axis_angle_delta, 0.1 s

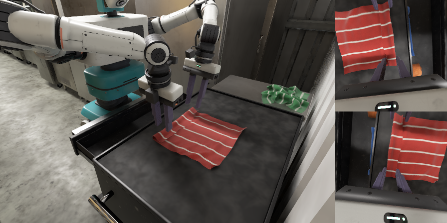R 460 -149 1019, -6 17 -98, 100 0 -6, 35. L 461 39 1019, -6 -17 -98, -100 0 6, 36. Base. Camera 780 -538 1382, -52 67 -53, 79 61 0

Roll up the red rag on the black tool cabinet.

right position: -2.2 1.5 0.1; rotation: 0.44 -0.90 0.00 3.8
left position: -2.2 -1.2 0.1; rotation: -0.43 -0.90 0.07 4.2; gripper: 3.8
base: 0.0 0.0 0.0
